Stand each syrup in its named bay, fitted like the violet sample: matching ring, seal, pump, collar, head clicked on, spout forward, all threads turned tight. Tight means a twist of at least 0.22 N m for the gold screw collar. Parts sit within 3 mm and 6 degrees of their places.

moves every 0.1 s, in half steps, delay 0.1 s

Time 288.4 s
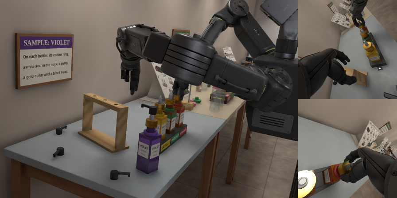C514 R539573556500600500476500597035t508516604i521561605m505565605r491536547l482535543e589483574 L493557496500600500498500400046t513490605i520431606m505431606r492466556l482467550e524519407

Rt503498500i499503500m500499500r500498505l500499503
Rt502500500i500501500m500499500l500499504 Lt500499500m500501500
R502484499t501498500i500502500m500501500r500500502l500499503 L500508489500498500500t500495500i500505500m500505500
R503462501t501498500i500502500r500500502 L499522473500494500500
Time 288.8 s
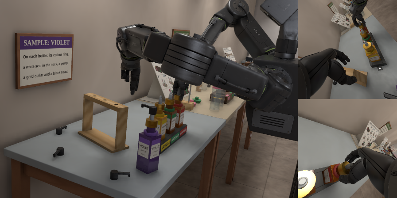C514 R539573556500600500476500597043t511512604i520567605m505567605r491533552l482534547e589483574 L493557496500600500498500400046t513490605i520431606m505432606r492466556l482467550e524519407

R507440508500494500500e543470502 L494540449500484500500i500505500
R513430519500482500500r500500502l501500501e567460504 L491556427500472500500t500491499i499505499m500505499r500500499
R520432531500470500500e582464522 L488566413500460500500t500499500i500501500m500501500r499500500
R523442541500458500500 L488572407500454500500
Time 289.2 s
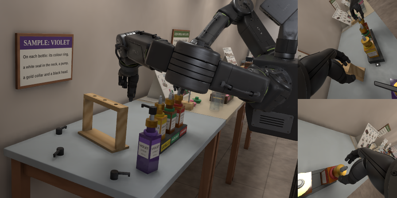C514 R540565558500600500473500596046t512510604i520569605m505569605r491533554l482533549e596479574 L492563489500600500506500400034t513484605i520437606m505437605r492466556l482467550e527523401

R526454548500452500500e588504573 L488572407498452501500
R527464552500450500500e590520585 L489572409498450501500m500499500
R528468554500448500500e592532586 L487574409498450501500
R530470553500448500500e594546590 L486576407500450500500
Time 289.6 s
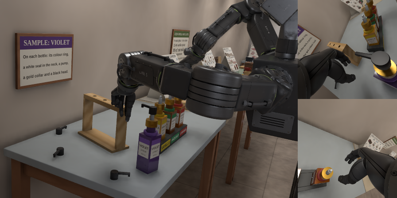C514 R543556565500600500449500586046t512510604i520569605m505569605r491533555l482533550e611478584 L490575473500600500532500405034t513484605i520437606m505437605r491466556l482467550e537533390

R530470553501448502500e592566592 L487578409500450500500
R530472555501448502500e591582593 L488582413498450501500
R528474556500448500500e586596586 L491584427498458501500
R529476558500448500500e582602575 L495584444498468501500
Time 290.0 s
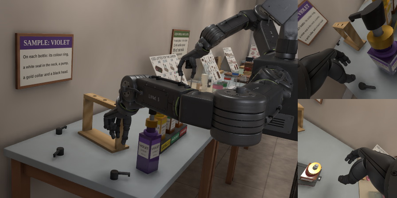C514 R548551573500600500426500567046t512510604i520569605m505569605r491533555l482533550e626488600 L487589458500600501558500419035t513484605i520437606m505437605r491466556l482467550e547541382

R529476558500448500500e577604562 L497570463
R529474558500448500500e571602549 L500554481
R531474557500450500500 L501532491e494494500
R532472559500454500500 L501516497
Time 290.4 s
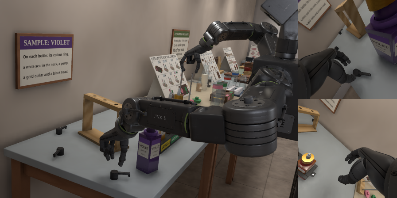C514 R552547583500600499409500542046t512510604i520569605m505569605r491533555l482533550e640505611 L486601451500600500569500428035t513484605i520437606m505437605r491466556l482467550e552544380

R530476553501464502500 L502504499500498500500
R524480542503478501500
R516488526502490499500
R508492512
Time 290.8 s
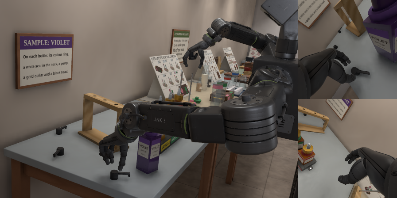C514 R557543592499600499402500521046t512510604i520569605m505569605r491533555l482533550e648516615 L486603451500600500570500428035t513484605i520437606m505437605r491466556l482467550e551543380

hold
L502500499
hold
hold
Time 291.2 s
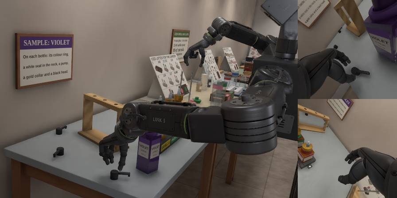C514 R557542593500600500402500519046t512510604i520569605m505569605r491533555l482533550e649517615 L486603451500600500570500428035t513484605i520437606m505437605r491466556l482467550e551543380

hold
L501518502501500502500
L501534502
L501540502
L502534499t500496500i500504500m500503500
L502524499t500491500i500510500m500509500
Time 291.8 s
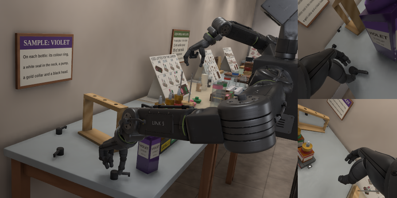C514 R557542593500600500402500520046t512510604i520569605m505569605r491533555l482533550e649516615 L486608451500600500570500428035t513484605i520437606m505437605r491466556l482467550e550543381

L502514499t500487500i500513500m500512500
Lt500494500i500507500m500506500
Lt500501499i499502499m500506499
Lt501489497i498508498m500505498r500500499
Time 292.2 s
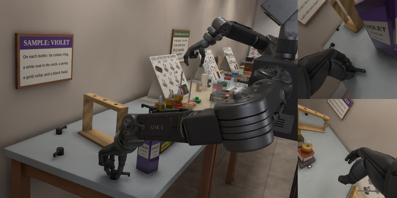C514 R557542593500600500402500520046t512510604i520569605m505569605r491533555l482533550e649516615 L486611451500600500570501428019t512477605i521446607m505446606r491466556l482467550e549543381

Lt502477492i498513496m500509496r500500497l501500498
L502500499t504469487i498516494m499511494
hold
L502488499t504471488i496516494m499512495r500500498l501500498
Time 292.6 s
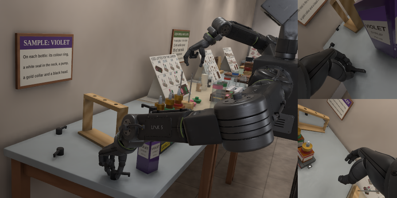C514 R557542593500600500402500520046t512510604i520569605m505569605r491533555l482533550e649516615 L486611451500600500570500428016t512476604i521448606m505448605r491466553l482467548e549543381

L502466499r500500498
L502434499498502501500r500500498l500500498
L503402501
L503378501500506500500r500500498l500500498
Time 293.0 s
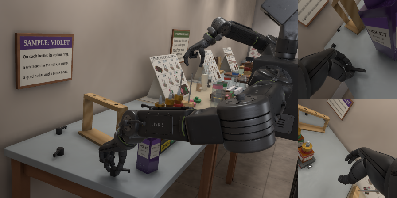C514 R557542593500600500402500520046t512510604i520569605m505569605r491533555l482533550e649516615 L486607451500600500570500428015t512475604i519447606m504448605r491466551l482467546e550543380

L503366501500508500500
L503362503500510500500
L504360505500512500500i498518493r500499498l500499499
L511364517500514500500
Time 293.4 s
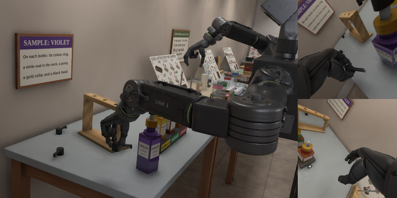C514 R557542593500600500402500520046t512510604i520569605m505569605r491533555l482533550e649516615 L486586451499600500567500426015t512475604i519447606m504448605r492467549l482467544e553542379

L521370535500516500500
L534386560500516500500
L545408584499514498500
R503500501 L553432602499514498500
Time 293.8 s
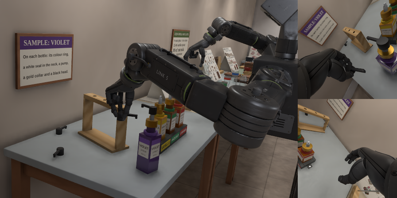C514 R557542593500600500402500520046t512510604i520569605m505569605r491533555l482533550e649516615 L488564456499600500561501420015t512475604i521447606m504448605r492466548l482466544e548539381

L560454614500514500500
L564468619500514500500e440448551
L567476621502516499500
L568480620502516499500
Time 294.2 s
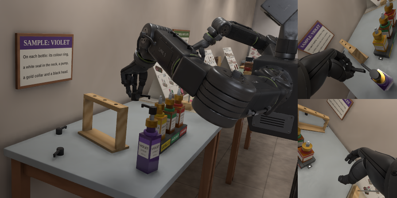C514 R557543593500600500402500520046t512510604i520569605m505569605r491533555l482533550e649516615 L497555474499600499554500416015t512475604i521447606m504448605r492466548l482466544e538532389

L567480621502514499500
L567480623502514499500
L567480623502514499500e443440597
L567480623502514499500e450438605
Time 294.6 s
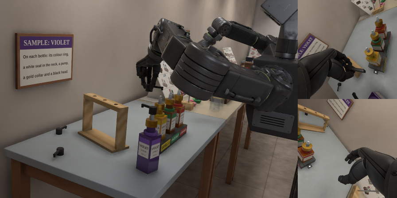C514 R557543593500600500402500520046t512510604i520569605m505569605r491533555l482533550e649516615 L508552494499600499547500412015t512475604i521447606m504448605r492466548l482466544e528522401

L567480621502514499500e458440613
L567480621502516499500e464444619
L567480621502516499500
L565480623502514499500
